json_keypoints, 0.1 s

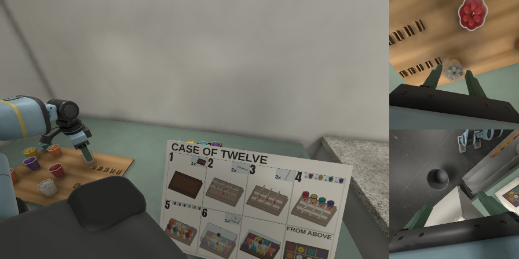R 330 -303 189, 0 1 -100, 0 100 1, 110. L 219 722 58, 1 -1 -100, 7 100 -1, 55. Base. Head 42 35. Camera 157 59 525, 61 55 -57, 67 -74 0
{"right": {"points": [330.3, -303.8, 309.4, 330.0, -367.8, 188.8, 329.7, -237.8, 189.9]}, "left": {"points": [217.8, 722.6, 178.0, 221.1, 759.0, 57.7, 215.9, 684.0, 58.3]}, "base": [0.0, 0.0, 0.000], "head": [0.734, 0.610]}

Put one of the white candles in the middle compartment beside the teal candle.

{"right": {"points": [330.2, -303.7, 309.4, 329.9, -367.8, 188.8, 329.6, -237.8, 189.9]}, "left": {"points": [217.5, 722.7, 178.3, 219.9, 749.2, 58.1, 216.6, 694.0, 58.5]}, "base": [-0.2, -0.1, 0.000]}
